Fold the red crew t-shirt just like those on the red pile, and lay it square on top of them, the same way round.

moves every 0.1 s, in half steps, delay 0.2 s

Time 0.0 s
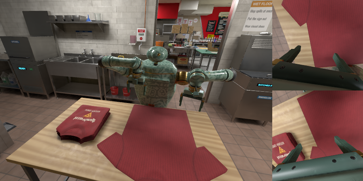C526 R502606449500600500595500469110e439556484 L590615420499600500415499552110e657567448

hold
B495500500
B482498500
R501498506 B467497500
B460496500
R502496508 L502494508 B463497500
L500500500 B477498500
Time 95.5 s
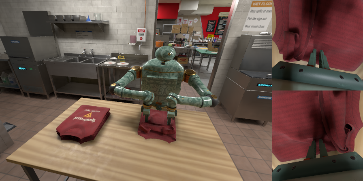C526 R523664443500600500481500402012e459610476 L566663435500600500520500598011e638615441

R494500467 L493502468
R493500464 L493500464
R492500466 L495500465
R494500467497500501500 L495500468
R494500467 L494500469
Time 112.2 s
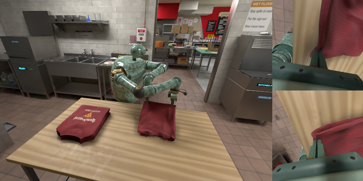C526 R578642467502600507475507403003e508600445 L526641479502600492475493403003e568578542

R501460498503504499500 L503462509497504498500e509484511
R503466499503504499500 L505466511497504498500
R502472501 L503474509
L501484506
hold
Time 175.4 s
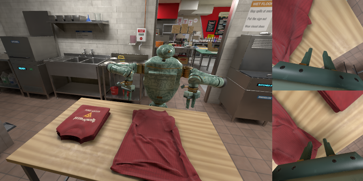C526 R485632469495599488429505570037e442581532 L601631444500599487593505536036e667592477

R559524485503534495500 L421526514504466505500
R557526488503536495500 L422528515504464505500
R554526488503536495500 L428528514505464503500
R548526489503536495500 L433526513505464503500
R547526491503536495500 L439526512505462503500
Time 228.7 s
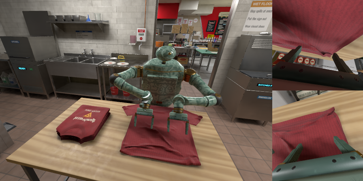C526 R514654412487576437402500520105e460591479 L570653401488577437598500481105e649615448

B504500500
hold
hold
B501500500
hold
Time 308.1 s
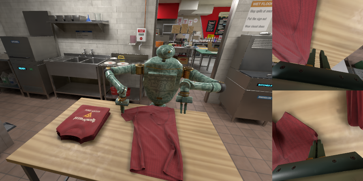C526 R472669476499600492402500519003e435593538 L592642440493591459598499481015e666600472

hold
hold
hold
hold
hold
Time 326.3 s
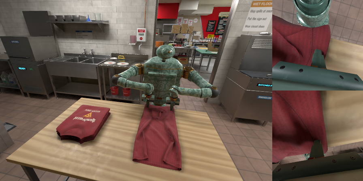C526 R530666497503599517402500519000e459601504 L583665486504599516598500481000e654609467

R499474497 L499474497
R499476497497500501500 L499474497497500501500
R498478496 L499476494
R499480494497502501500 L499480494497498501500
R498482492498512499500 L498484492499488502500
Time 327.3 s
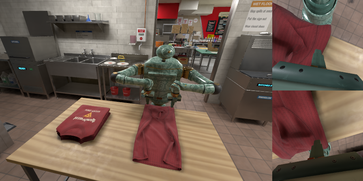C526 R529655493507599512407502536000e456596505 L583654482499599514600502498000e655601467

R490486462498536496500 L496486463501464503500
R489488459499536497500 L497486459499464504500
R489488456499538497500 L496488453499462504500
R490488454498538496500 L494490452501462506500
R489488452498538496500 L495490451499462504500
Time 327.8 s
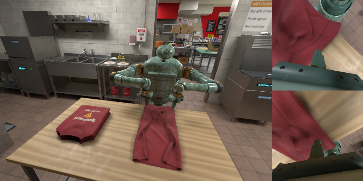C526 R526652483514599508423505564000e453596508 L582651473491599512595505530000e659599468

R488490450498538496500 L493490449499462504500
R488492450498540496500 L493492449499462504500
R488494450498540496500 L491494453499462504500
R489496452499540494500 L490496454499460504500
R492498456499538494500 L489498456501460506500
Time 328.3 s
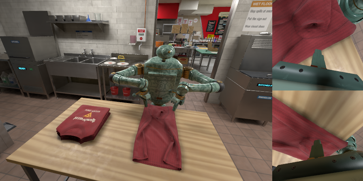C526 R523649471519598501451509586000e452598509 L580649459483598508579509561000e660598468

R492498458498536492500 L488500458502462508500
R493498461499534487500 L488500460504466512500
R494500462500532486500 L489500463505468513500
R495502461500532486500 L489502463505468513500
R497502462500532486500 L489504463505468513500
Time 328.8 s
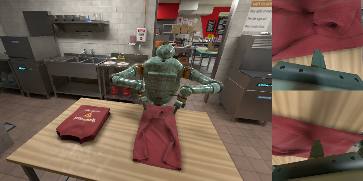C526 R521649459526596493482512598000e452601510 L577648448474596504553511584000e660598468

R499504463500532486500 L489504466504470515500
R499504463500530486500 L489502466504470515500
R500504464500530486500 L489504466504470512500
R500504464500530486500 L488506468505470511500
R500506464499528487500 L487506469504472512500
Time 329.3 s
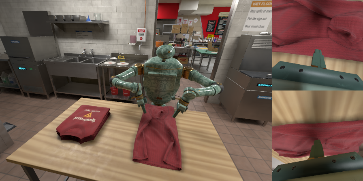C526 R520650449535593485512511599000e453606510 L573649438462592500527511596000e661602469

R501508467499526487500 L489506470504472512500
R503506468499526487500 L489506470504474512500
R500508471501526488500 L490506472505476511500
R502506472500524490500e507510497 L491508474503476509500
R504508473500522490500 L490508476503476509500
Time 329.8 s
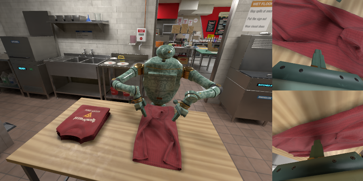C526 R520652440541588476537508593000e454612510 L570651430453588493501508600000e660605469

R504506473500522490500 L490508476503478509500
R502508475500520490500 L491508477503480509500
R501508477498518492500 L491508482502482508500
R502508479500518493500 L492506483503482507500
R502506482500516493500 L492506483503484507500
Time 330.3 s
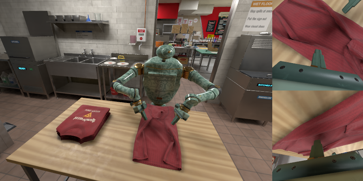C526 R521654433543584468555504584000e456615510 L568654424448585487481503598000e658607469

R504506483500514493500 L492506483503486507500
R503506485500512493500 L493506488501488506500
R501504491501508496500 L497502493501492503500
L498500499
hold
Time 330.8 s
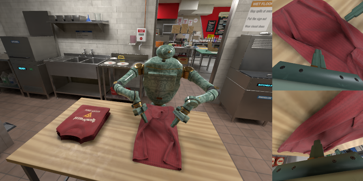C526 R521656428544582463565500576000e459619509 L566655419446582482468500595000e657609469

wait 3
B502500500
B503500500
B504500500
B505500500
B507500500
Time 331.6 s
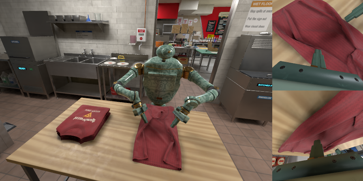C526 R521656427544582462566500576000e459619509 L565655419446582482468500595000e656610468

B508500500
B509500500
B509500500
B509500500
B510500500
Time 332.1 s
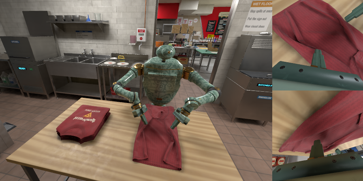C526 R521656424544582462566500576000e458619505 L565655415446582482468500595000e656610465

B511500500
B511500500
B511500500
B511500500
B511500500
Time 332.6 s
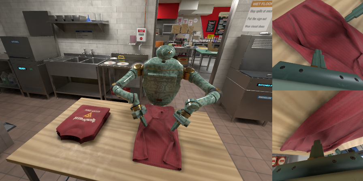C526 R519656418544582462566500576000e457619500 L564655410446582482468500595000e655610459

B511500500
B510500500
B509500500
B508500500
B508500500
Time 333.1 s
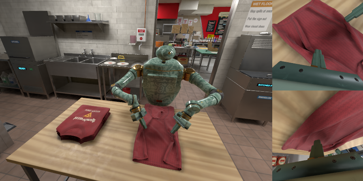C526 R518657413544582462566500576000e456619494 L563655404446582482468500595000e654610454

B507500500
B506500500
B505500500
B504500500
hold
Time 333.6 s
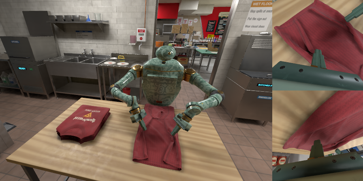C526 R518657409544582462566500576000e455619491 L562655401446582482468500595000e653610450

hold
hold
B501500500
hold
B502500500
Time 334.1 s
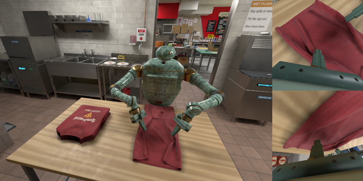C526 R517656408544582462566500576000e455619490 L562655400446582482468500595000e653610449

B503500500
B503500500
B503500500
B504500500
B505500500
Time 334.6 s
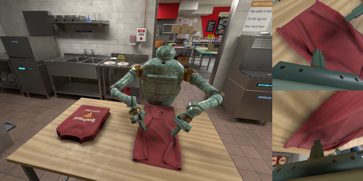C526 R517656407544582462566500576000e455619488 L561655399446582482468500595000e652610448

B505500500
B504500500
B505500500
B505500500
B506500500
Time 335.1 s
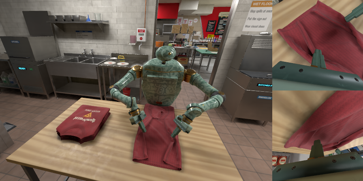C526 R517657405544582462566500576000e454619486 L561655396446582482468500595000e652610446

B506500500
B506500500
B505500500
B505500500
B505500500
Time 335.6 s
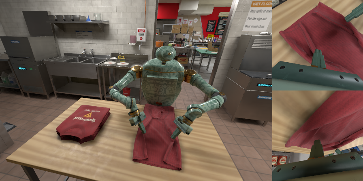C526 R516656402544582462566500576000e454619483 L560655393446582482468500595000e651610443

B505500500
B505500500
B505500500
B504500500
B503500500
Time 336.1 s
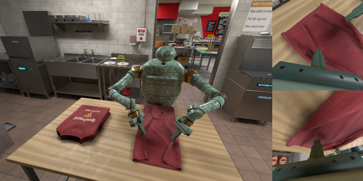C526 R516656400544582462566500576000e453619481 L560655391446582482468500595000e651610440

B503500500
B503500500
B503500500
hold
hold
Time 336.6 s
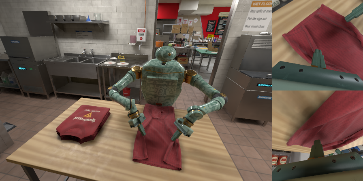C526 R515656398544582462566500576000e453619479 L559655389446582482468500595000e650610439

hold
hold
hold
R498508503 L500506500
R497516505 L500516500
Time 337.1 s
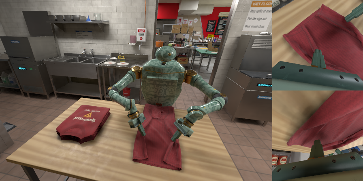C526 R515656397544582462566500576000e453619479 L559655389446582482468500595000e650610438

R495524507 L499522502
R495526507 L500522500
R495526507 L502524501
R497524505 L502524501
R499522504 L500520500
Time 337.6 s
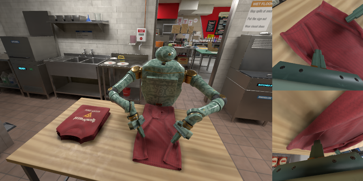C526 R514662399544582462565500576000e452621480 L559660388446582482468500595000e650612439

R499518504 L500516500
R503510502 L496512502
R507506500 L493508503
R513504499 L488504504
R518502498 L483500503
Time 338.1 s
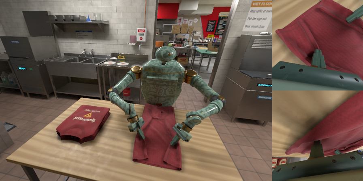C526 R514666399544582462565500576000e453624481 L559665389446582482468500595000e649614439

R521500497 L479498505
R523498499 L478498504
R521498497 L478500504
R524498497 L477498506
R525498495 L477498506
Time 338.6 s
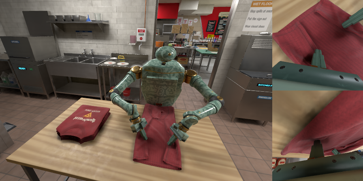C526 R519667398543582462565500576000e455625479 L554665389446582482468500595000e646615438

R524498497 L478498504
R521498497 L479500505
R516498499 L484498506
R510498500 L491498503
hold
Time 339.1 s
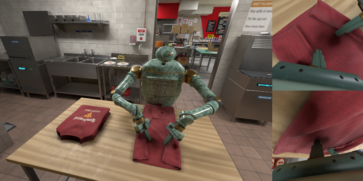C526 R525667397543582462566500576000e459625477 L548665390446582482468500595000e641615437

hold
R500498500
R500496500 L501496503
R497484505 L504486505
R493472507 L508474506
R490468510 L510472507
R487476513 L513478506
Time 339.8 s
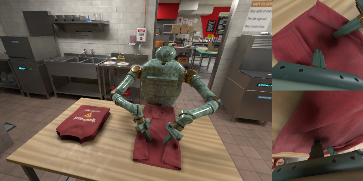C526 R526666397544582462566500576000e459625476 L548664391446582482468500595000e641615436

R484486513 L514486505
R481494514 L517494504
R476502517 L522502503
R473508518 L528508502
R474514516 L523512501
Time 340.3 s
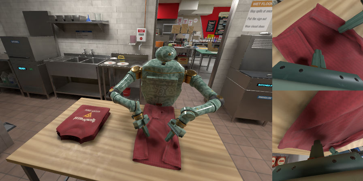C526 R522661400543582462566500575000e455622478 L551660392446582482468500595000e645613437

R480516511 L519514501
R488522507 L511522502
R499526502 L503524502
R504520501 L497518501
R507508500 L494508501
